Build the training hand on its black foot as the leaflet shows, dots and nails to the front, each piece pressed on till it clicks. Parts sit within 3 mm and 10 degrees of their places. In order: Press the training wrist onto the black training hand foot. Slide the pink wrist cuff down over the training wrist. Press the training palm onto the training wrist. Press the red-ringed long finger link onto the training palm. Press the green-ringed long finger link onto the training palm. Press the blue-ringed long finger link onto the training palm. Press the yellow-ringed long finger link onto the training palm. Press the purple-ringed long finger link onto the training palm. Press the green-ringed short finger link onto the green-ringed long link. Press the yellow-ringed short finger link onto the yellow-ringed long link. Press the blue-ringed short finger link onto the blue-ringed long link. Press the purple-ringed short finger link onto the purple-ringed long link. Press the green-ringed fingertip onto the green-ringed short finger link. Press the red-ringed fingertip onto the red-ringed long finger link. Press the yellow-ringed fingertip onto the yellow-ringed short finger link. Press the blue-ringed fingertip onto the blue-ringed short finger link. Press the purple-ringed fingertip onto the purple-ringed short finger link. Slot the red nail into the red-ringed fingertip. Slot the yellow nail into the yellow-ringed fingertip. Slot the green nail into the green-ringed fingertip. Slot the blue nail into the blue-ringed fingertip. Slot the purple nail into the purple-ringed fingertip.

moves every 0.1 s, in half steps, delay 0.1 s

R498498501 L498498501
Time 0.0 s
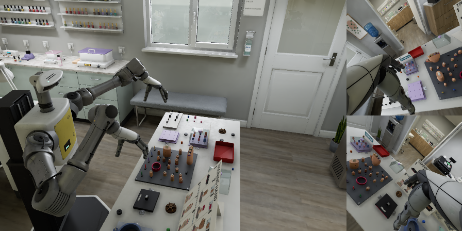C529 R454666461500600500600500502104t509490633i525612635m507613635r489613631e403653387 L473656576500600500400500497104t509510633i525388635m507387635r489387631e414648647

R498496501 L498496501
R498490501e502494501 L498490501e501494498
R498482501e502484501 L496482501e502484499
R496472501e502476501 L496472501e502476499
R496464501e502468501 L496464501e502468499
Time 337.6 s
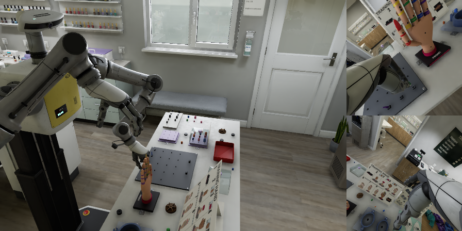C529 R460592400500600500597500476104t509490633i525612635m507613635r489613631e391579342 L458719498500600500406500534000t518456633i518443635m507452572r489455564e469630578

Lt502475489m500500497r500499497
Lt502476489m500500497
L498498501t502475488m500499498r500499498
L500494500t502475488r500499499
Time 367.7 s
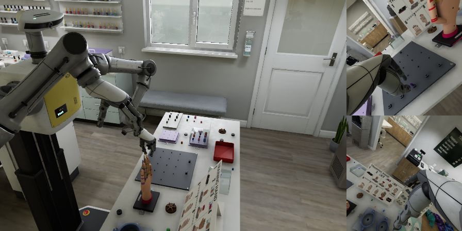C529 R460592401500600500597500476104t509490633i525612635m507613635r489613631e391579342 L464720528500600500407500536006t516465635i517433635m507453580r489457571e457619606

L498530499
L498518501
hold
L498500501
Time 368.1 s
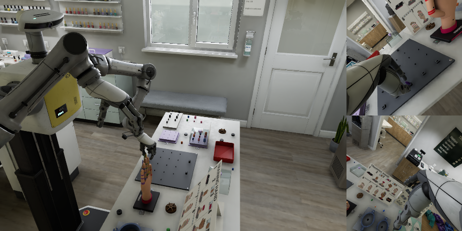C529 R460592401500600500597500476104t509490633i525612635m507613635r489613631e391579342 L464726527500600500407500536006t516465635i517433635m507453580r489457571e456622605

L498500501t500497500i500502500
Lt501494500i501505500
Lt501494500
Lt501494500i501505500
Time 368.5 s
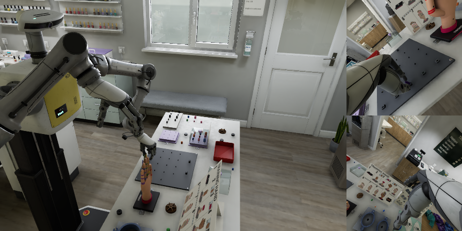C529 R460592401500600500597500476104t509490633i525612635m507613635r489613631e391579342 L464726527500600500407500536001t516462635i517436636m507453580r489457571e456622605

Lt501494500i500505500
Lt501495500i500505500
L498498501i501505500
L498496501t501493497i501506497
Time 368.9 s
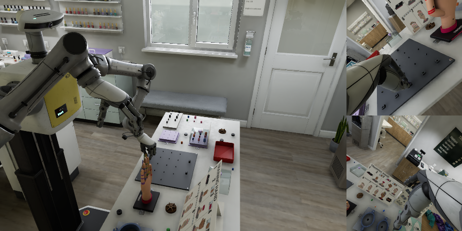C529 R460592401500600500597500476104t509490633i525612635m507613635r489613631e391579342 L464726527500600500407500536000t517457635i517441636m507453580r489457571e456622605

L498494501t502483493i503516493m500500497r500500497e507494494
L498490501t503473487i505525487
L498484501t503472487i505527486m500500496r500500497
L498474501t503474487m500500497r500500497
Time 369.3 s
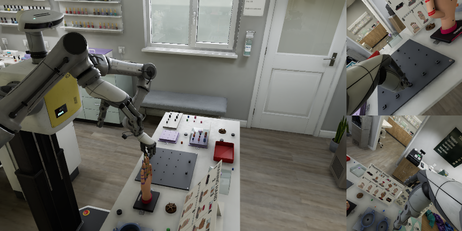C529 R460592401500600500597500476104t509490633i525612635m507613635r489613631e391579342 L464724527500600500407500536000t518454634i518442635m507453577r489457568e457621605

L498466501t502474488m500500497r500500497
L498470501t503474488m500500497r500500497
L498482501t503474488m500500497r500499497
L500492500t503474488m500500497r500499497
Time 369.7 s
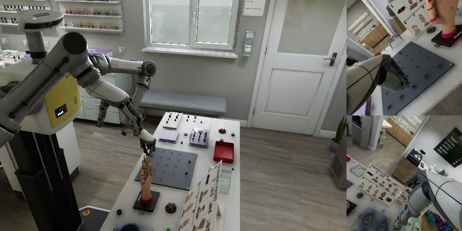C529 R460592401500600500597500476104t509490633i525612635m507613635r489613631e391579342 L464719527500600500407500536000t518454634i518442635m507453574r489457565e457618606

Lt503474488m500500497r500499497
Lt503474488m500500497
Lt503474488m500500497r500499498
Lt503474488m500499498
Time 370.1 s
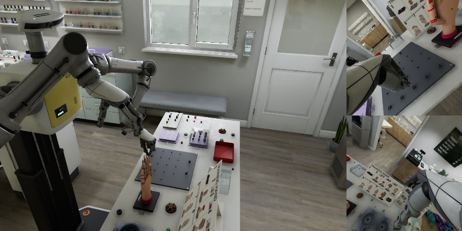C529 R460592401500600500597500476104t509490633i525612635m507613635r489613631e391579342 L465719527500600500407500536000t518454634i518442635m507453570r489456562e457617606

L499496498t503474488m500499498r500499499
L504490491t503474488m500499499r500498499
L512476474500498500500t503474488e523488477
L522462457t503474488e532484465
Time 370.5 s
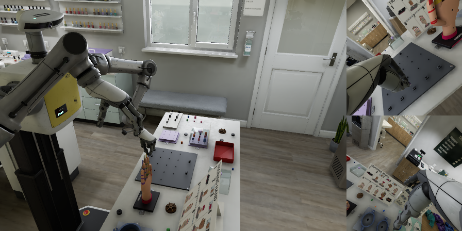C529 R460592401500600500597500476104t509490633i525612635m507613635r489613631e391579342 L465717526500600500407500536000t518454634i518442635m507452568r489454560e457617606

L529452445499496498500t503474488e537480459
L532448440499496498500t503474488
L531446438499496498500t503474488
L530446440t503474488
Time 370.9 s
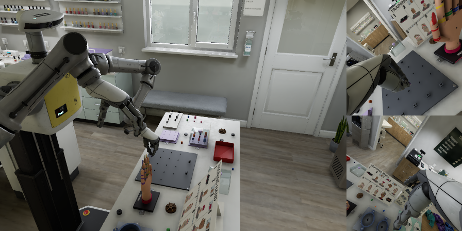C529 R460592400500600500597500476104t509490633i525612635m507613635r489613631e391579342 L472707513501600499406501533000t518454634i518442635m507452568r489453560e466612596

L530446440501496498500t503474488e537472447
L532446440t503474488e537468445
L531446438499496498500t503474488e533470446
L532446440t503474488e529466447
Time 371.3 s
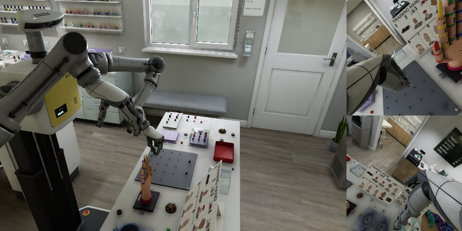C529 R460592400500600500597500476104t509490633i525612635m507613635r489613631e391579342 L479696500502600499405502531000t518454634i518442635m507452568r489453560e473606586

L528446441499496498500t503474488i505527486
L526444441499496498500t503474488
L516446442499496498500t503474488
L510444444t503474488e520466445
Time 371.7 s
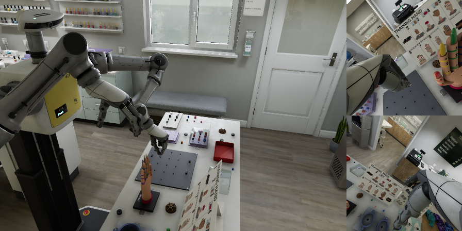C529 R460592400500600500597500476104t509490633i525612635m507613635r489613631e391579342 L484686489502600499404503528000t518454634i518442635m507452568r489453560e476601578

L500444444499496498500t503474488e519466441
L492442446t503474488e516468444
L480440447499496498500t503474488e515470440
L472440448t502474488e515468438
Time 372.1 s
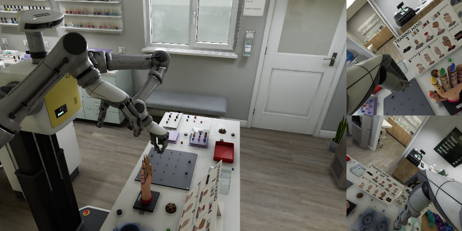C529 R460592400500600500597500476104t509490633i525612635m507613635r489613631e391579342 L484673476504600499403504526000t518454634i518442635m507452568r489453560e481593564

L466442449499496498500t502474488
L464440450t502474488
L460440451499496498500t502474488
L460440451t502474488e503460435
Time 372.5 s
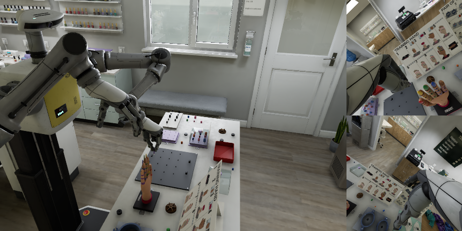C529 R460592400500600500597500476104t509490633i525612635m507613635r489613631e391579342 L477663467504600499403505524000t518454634i518442635m507452568r489453560e482589554

L460440451500496500500t502474488
L460440451t502475488
L463450454499498498500t502475488
L469466461499498498500t502475488
